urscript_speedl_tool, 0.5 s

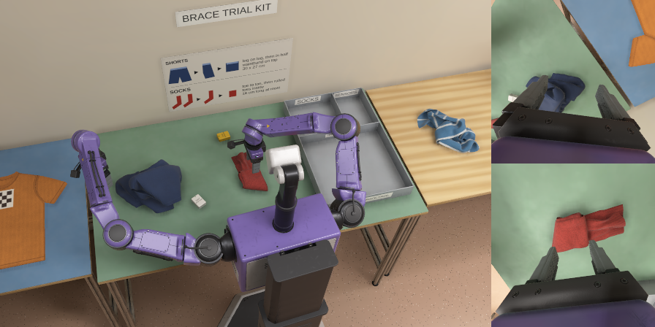R 47 1654 1242, 0 100 0, -30 0 95, 60. L -522 1548 1092, 0 100 0, -80 0 61, 92. Base. Camera 1770, 1 80 60, 100 -1 0

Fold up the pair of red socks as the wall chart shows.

speedl(in_tool([-0.001, -0.067, 0.000, 0.00, 0.00, 0.00]), a=5) # right
rq_move(92) # right
speedl(in_tool([0.000, 0.000, 0.000, 0.00, 0.00, 0.00]), a=5) # left
rq_move(5) # left
set_base([0.067, 0.000, 0.002])
